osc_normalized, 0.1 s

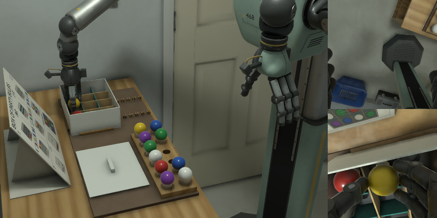R 560 -532 109, 0 0 -100, -40 -92 0, 39, tips 0 -27 145, 23 23 146, 0 30 147, -23 22 146. L 396 295 447, 0 0 -100, 0 -100 0, 126, tips 0 76 145, 23 -74 147, 0 -74 147, -23 -74 147. Base. Camera 1145 987 1014, -47 -72 -51, -84 55 0

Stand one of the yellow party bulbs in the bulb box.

[-0.001, -0.005, -0.022, 0.000, 0.000, 0.000, 0.61, 0.000, 0.000, 0.000, 0.000, 0.000, 0.000, 0.000, 0.000, 0.000, 0.000, 0.000, 0.000, 0.000, 0.000, 0.000, 0.000, 0.000, 0.000, -1.00, 0.000, 0.000, 0.000, 0.000, 0.000, 0.000, 0.000, 0.000, 0.000, 0.000, 0.000, 0.000, 0.000, 0.000, 0.000]
